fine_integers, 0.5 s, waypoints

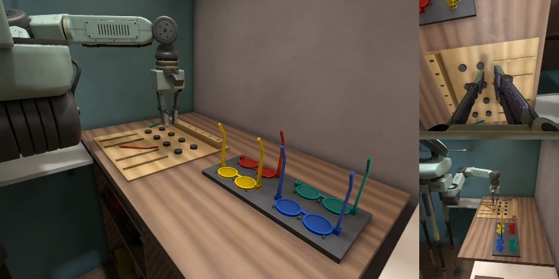R 566 156 936, 0 0 -100, -98 19 0, 20. Base. Camera 207 -403 1135, 64 67 -37, 73 -68 3
56574,15579,93571,19960,-24236,53,1999,0,0,0

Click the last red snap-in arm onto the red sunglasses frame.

53559,22922,90538,26300,-17164,56,2000,0,-3,-1
